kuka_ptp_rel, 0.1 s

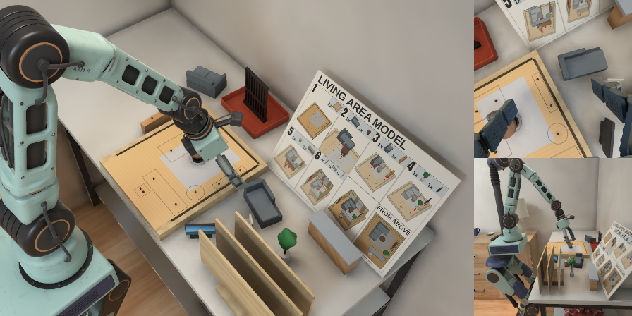R joints -3 11 -8 133 -17 15 31, 465 -61 127, 36 -13 -92, -34 -94 0, 123. Torso joints 306. Base. Camera -66 -618 1143, 43 43 -79, 72 -70 1

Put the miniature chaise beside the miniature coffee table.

PTP_REL {A1 6.36, A2 2.02, A3 3.01, A4 -1.21, A5 2.93, A6 -1.12, A7 -6.16}
GRIP(124.9)
